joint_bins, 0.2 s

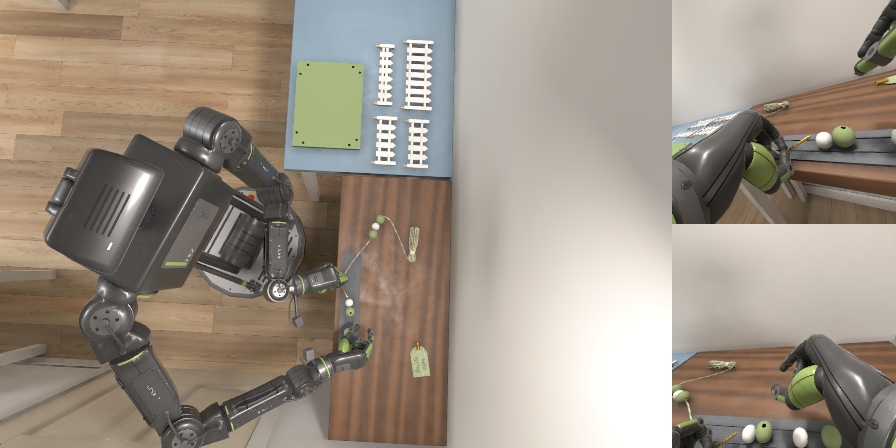R joints 67 40 -97 83 32 5 91, 568 -41 111, 2 78 -62, 95 19 27, 12, tips 15 28 124, 15 66 125, 6 43 74, -10 40 66, -21 39 59. L joints 19 0 -61 87 -49 -103 109, 457 48 14, 50 16 -85, -49 -76 -43, 0, tips 19 -39 106, 19 -51 108, 7 -45 63, -10 -43 56, -22 -42 50. Torso joints 461. Base. Camera 415 82 1263, -5 10 -99, 89 46 0

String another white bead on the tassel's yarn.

128 128 128 128 128 128 128 32 128 128 128 128 128 128 128 128 128 128 128 128 128 128 128 133 128 126 127 138 121 112 0 128 128 128 128 128 128 128 128 128 128 128 128 128 128 128 128 128 128 128
